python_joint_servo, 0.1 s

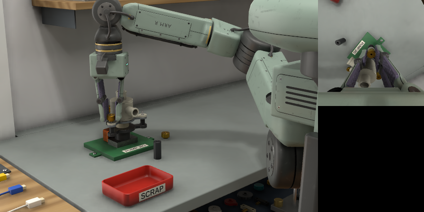R joints 44 110 -75 91 -69 104 -79, 729 49 111, 0 0 -100, 75 66 0, 20. Torso joints 560. Camera -213 703 444, 73 -63 -27, -65 -76 -1
arm.servo_j([0.760, 1.916, -1.307, 1.585, -1.206, 1.814, -1.372])
arm.gripper.move(0.020)
torso.move(0.560)

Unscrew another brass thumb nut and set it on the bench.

arm.servo_j([0.757, 1.923, -1.302, 1.577, -1.201, 1.821, -1.373])
arm.gripper.move(0.012)
